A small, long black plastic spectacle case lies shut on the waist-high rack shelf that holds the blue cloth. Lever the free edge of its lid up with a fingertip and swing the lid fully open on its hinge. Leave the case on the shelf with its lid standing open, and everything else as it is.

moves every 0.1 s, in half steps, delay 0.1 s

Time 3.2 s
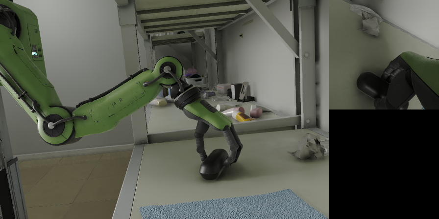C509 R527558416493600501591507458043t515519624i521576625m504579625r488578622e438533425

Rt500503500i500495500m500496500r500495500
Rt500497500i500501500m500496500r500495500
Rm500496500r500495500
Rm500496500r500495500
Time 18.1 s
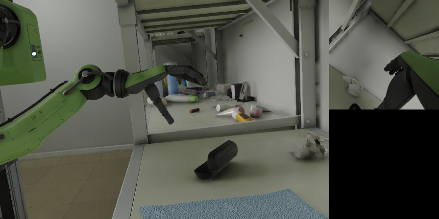C509 R512524423571570491570429502096t515489623i521605625m504605626r487606622e398541405

hold
hold
hold
hold
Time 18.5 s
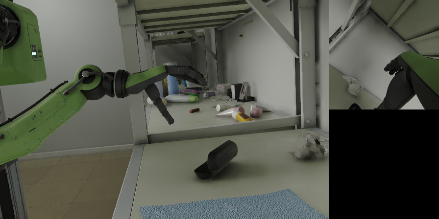C509 R512525422571570491570429501096t515489623i521605625m504605626r487606622e398541405

hold
hold
hold
hold
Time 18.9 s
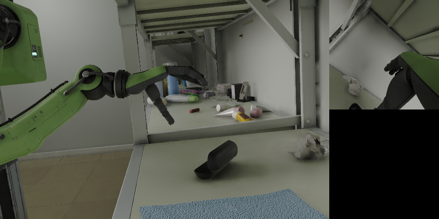C509 R512525422571570491570429501096t515489623i521605625m504605626r487606622e398541405

hold
hold
hold
hold
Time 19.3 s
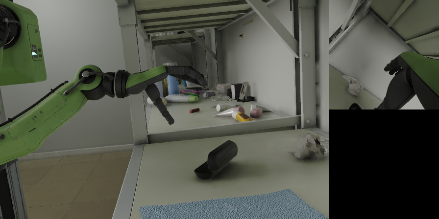C509 R512525422571570491570429501096t515489623i521605625m504605626r487606622e398541405

done
